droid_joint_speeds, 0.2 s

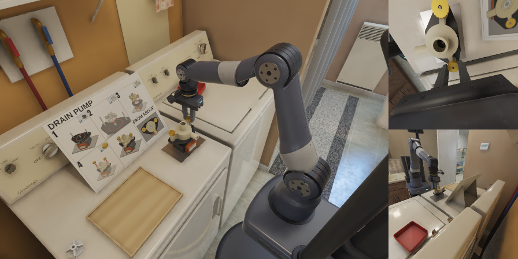R joints -1 34 72 0 73 82, 557 13 121, 1 0 -100, 99 16 1, 25. Torso joints 511. Camera 42 553 757, 49 -54 -69, -75 -67 0

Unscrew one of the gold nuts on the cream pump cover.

[0.00, 0.00, 0.00, 0.01, 0.00, -2.08, 0.81, 0.000]
